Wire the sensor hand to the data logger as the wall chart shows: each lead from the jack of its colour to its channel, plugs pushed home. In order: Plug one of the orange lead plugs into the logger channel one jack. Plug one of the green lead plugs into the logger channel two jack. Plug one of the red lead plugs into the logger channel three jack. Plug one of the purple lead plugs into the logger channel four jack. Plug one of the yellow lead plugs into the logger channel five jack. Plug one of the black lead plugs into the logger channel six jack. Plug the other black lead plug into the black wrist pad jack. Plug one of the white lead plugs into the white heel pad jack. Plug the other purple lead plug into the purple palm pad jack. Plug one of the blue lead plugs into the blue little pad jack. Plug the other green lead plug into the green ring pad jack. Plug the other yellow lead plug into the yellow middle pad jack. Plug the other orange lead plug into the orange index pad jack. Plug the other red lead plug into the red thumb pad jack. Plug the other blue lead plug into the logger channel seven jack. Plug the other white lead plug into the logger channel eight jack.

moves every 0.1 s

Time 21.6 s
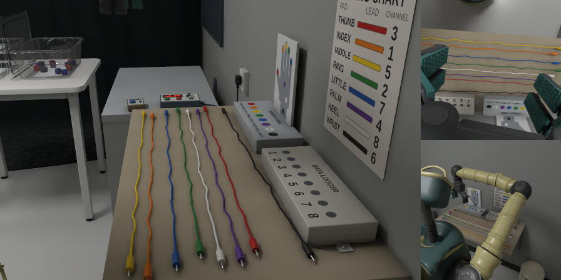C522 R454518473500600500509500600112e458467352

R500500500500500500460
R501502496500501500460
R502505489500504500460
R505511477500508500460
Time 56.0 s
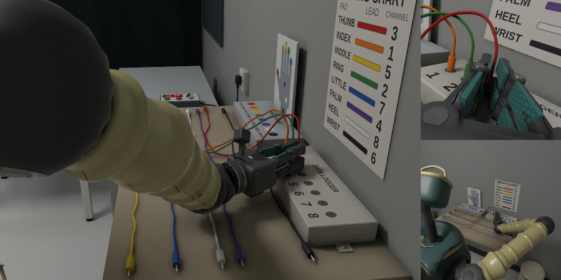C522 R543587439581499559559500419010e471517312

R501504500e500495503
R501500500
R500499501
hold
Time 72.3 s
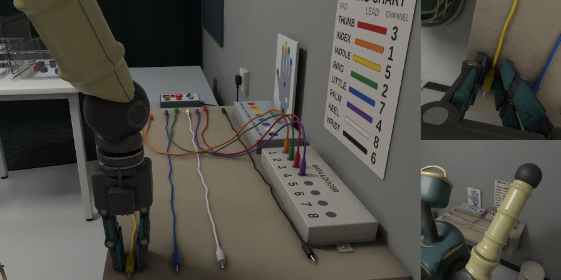C522 R469599378500600500599500512023e430436336

Re501501500
R500501500
R500501500500499500490
R500501500500499500490
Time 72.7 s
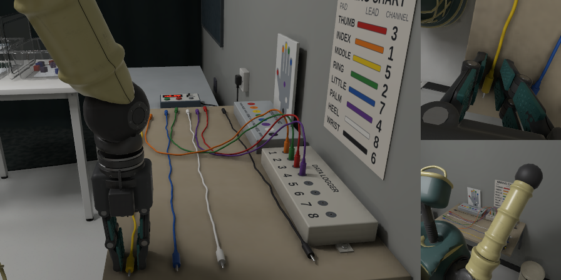C522 R469600378500600500599500512023e430436335

R500501500500500500490
R500500500500500500487
hold
hold
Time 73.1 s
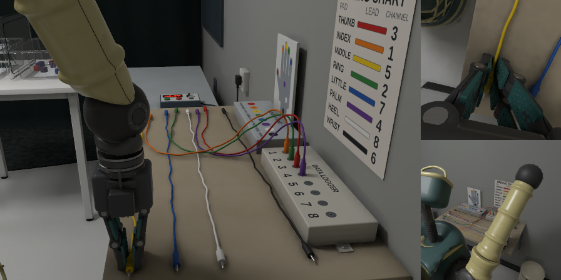C522 R469600378500600500599500513010e430436335

hold
hold
R500495501
R500488501501501500500
R500476501504502499500
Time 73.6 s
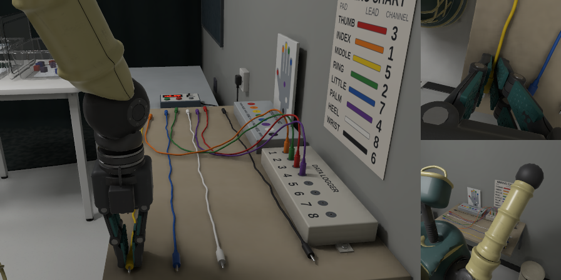C522 R470598378500600501599500512010e428435334

R501466501508502498500
R505463503513504498500e474498437
R511468507517505497500e481510430
R521480513518506497500
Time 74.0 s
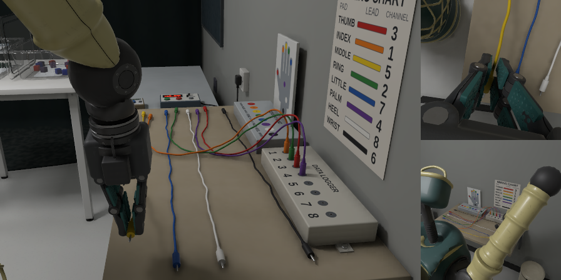C522 R472583380504598518600494506010e418434311

R528489518518506497500
R532495521518507497500
R534496520519507496500
R534496520518508496500e517537464
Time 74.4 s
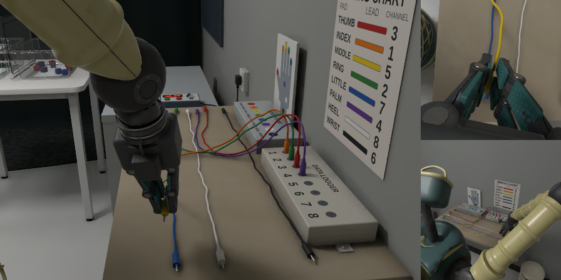C522 R485579388511590542599490495010e423446294

R534497521518509496500e517538469
R535497521518509496500
R535497521518509495500
R534496520517510495500
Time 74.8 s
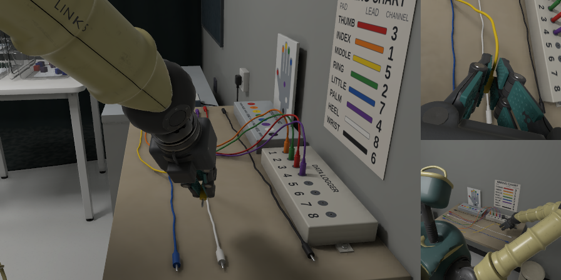C522 R500578397522576561597488479010e430461283

R534496520516511495500
R533497520516511494500
R533497520516511494500
R533497519516511494500
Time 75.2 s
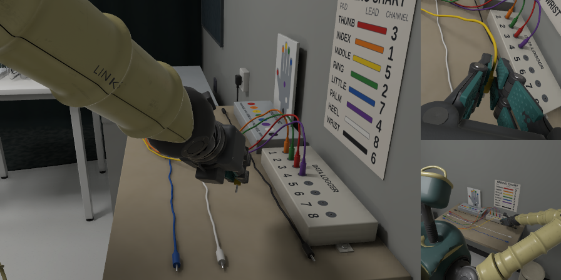C522 R514576405538559572591489461010e438474280

R533496519515512494500e520529502
R532496519515512493500e521526507
R532497519515512492500e522527510
R532497519514512492500e523529512
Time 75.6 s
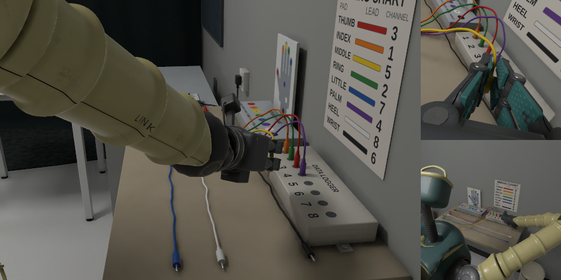C522 R528574413555538575583491444010e447486282

R532498519514513492500e524530515
R530498518514513492500
R527501517514512492500
R520508512513512492500
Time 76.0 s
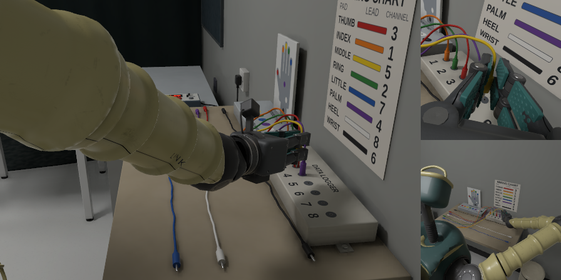C522 R541573420571517569570495429010e456499288

R512515508512511492500
R505516504509509493500
R501513502507506495500
hold
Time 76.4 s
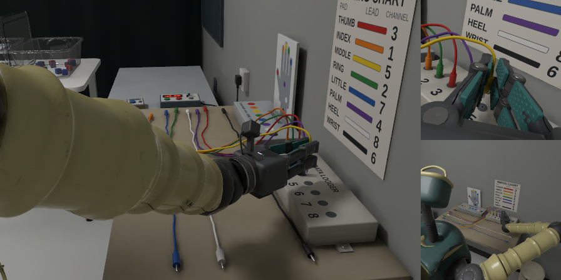C522 R545579422580501560560500420010e462514291

hold
R499500501
hold
hold
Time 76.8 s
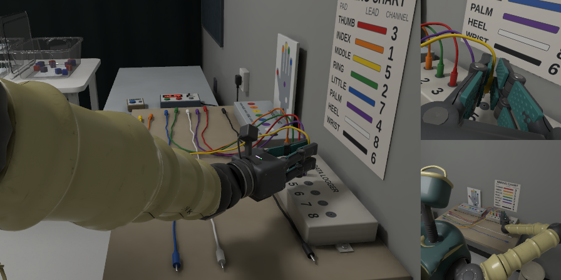C522 R544580422580500560560500420010e462515292

hold
R500500501
R502503500
R504508498
R504510497e501506500
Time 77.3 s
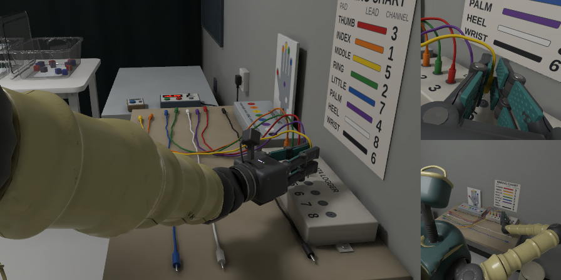C522 R546582421580500560560500420010e462517292

R502508498e502505503
R500507500
R499507500
R500508500
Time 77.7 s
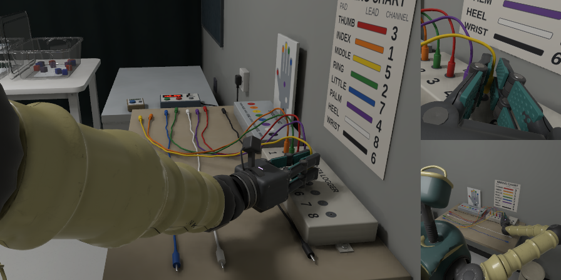C522 R546585421580500560560500420010e463519292

R500510501
R500511501
R500512501
R500512500
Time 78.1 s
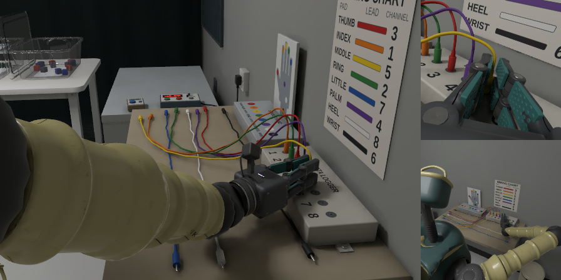C522 R546587421580499560560500420010e463522292

hold
R501506501
R501501501
R500499501
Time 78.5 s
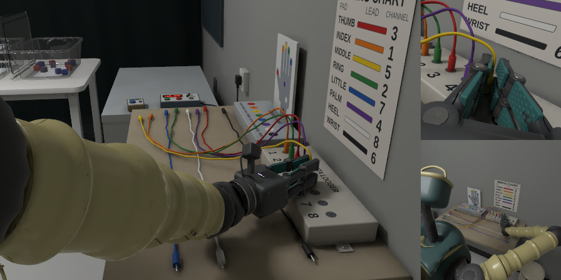C522 R546587421580500560560500420010e463521292

hold
R500499501
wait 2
R500499501500500500515
R500499500500500500513
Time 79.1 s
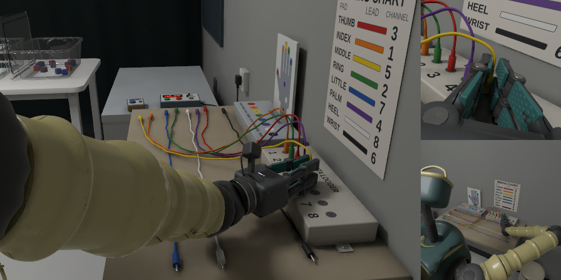C522 R546587421580501560560500420011e463521292

R500499500
hold
hold
hold
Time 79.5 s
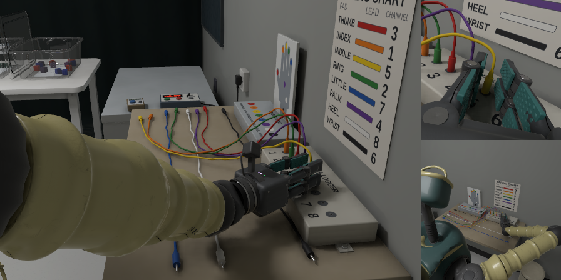C522 R546587421580500560560500420023e463521292

R495498496
R489494491499499500500
R482487485495497502500
R479482481492495504500e481460481
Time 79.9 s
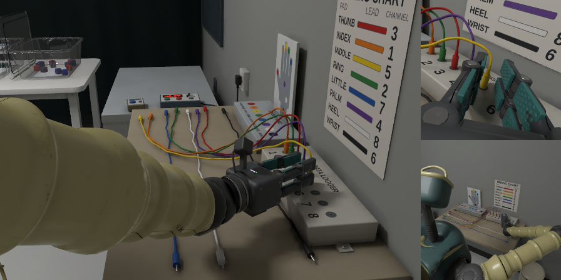C522 R541584417579503561561498421023e460516288

R483481482488493505500e479452484
R490486484485492506500e480451491
R496493487484491507500e483454498
R499498489484491507500e486459504
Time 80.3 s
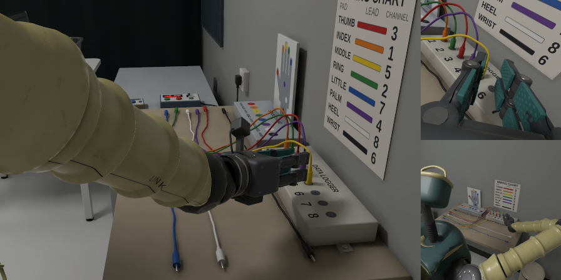C522 R536578410569525568572487431023e452496283

R501500490484491507500e489462508
R501500490484491507500
R501500491484492507500
R501501491484492507500
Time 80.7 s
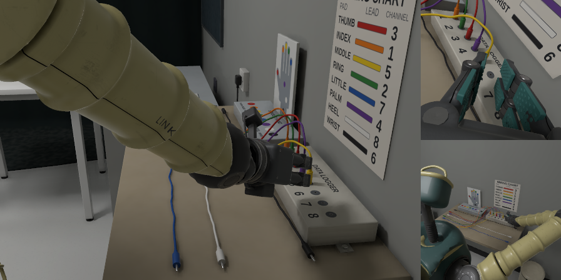C522 R537579405557547567581480445023e448482287

R501500490484491506500
R501500489484491507500
R501500489484491507500
R501500491484492507500
